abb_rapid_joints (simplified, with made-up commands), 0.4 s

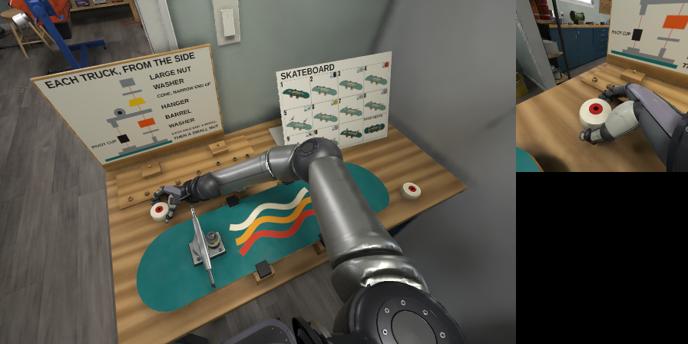R joints 84 25 58 81 31 -1 -62, 545 86 19, -18 68 -71, 97 26 0, 62, tips 13 2 105, 20 77 105, 6 76 105, -8 34 55. Torso joints 789. Base. Head -25 52. Camera 120 -33 635, 56 -26 -79, -42 -91 0
MoveAbsJ [84.5,24.9,58.1,80.9,30.9,-0.6,-62.2], v10, fine, tool0;
g_MoveTo 62.1;
Set_thumb [12.7,1.7,104.5];
Set_index [20.0,76.9,105.5];
Set_middle [5.6,75.9,105.0];
Set_ring [-8.3,34.0,55.3];
Set_torso [788.7];
Set_base [0.0,0.0,0.0];
Set_head [-24.9,51.9];

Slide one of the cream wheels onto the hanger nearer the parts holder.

g_MoveTo 47.9;
Set_thumb [12.7,9.4,104.5];
Set_index [20.0,71.0,105.4];
Set_middle [5.6,67.7,105.0];
Set_ring [-8.3,33.2,55.3];
Set_base [-0.1,0.0,0.0];
